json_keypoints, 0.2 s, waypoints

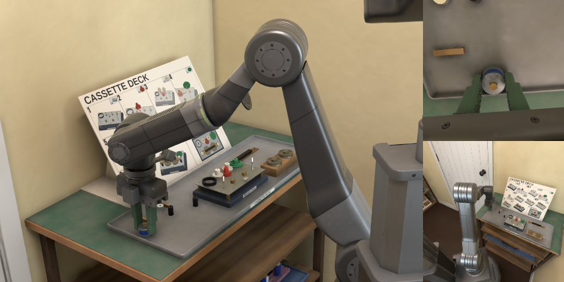R 274 436 828, 0 0 -100, -66 -75 0, 29. Base. Camera -882 353 1531, 91 -6 -40, -8 -100 -4
{"arm": {"points": [274.2, 435.4, 948.1, 290.3, 454.3, 828.1, 257.7, 417.1, 828.1]}, "base": [0.0, 0.0, 0.000]}

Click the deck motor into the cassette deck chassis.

{"arm": {"points": [274.4, 435.5, 958.4, 287.4, 450.9, 838.4, 260.8, 420.5, 838.4]}, "base": [-0.2, 0.0, 0.000]}
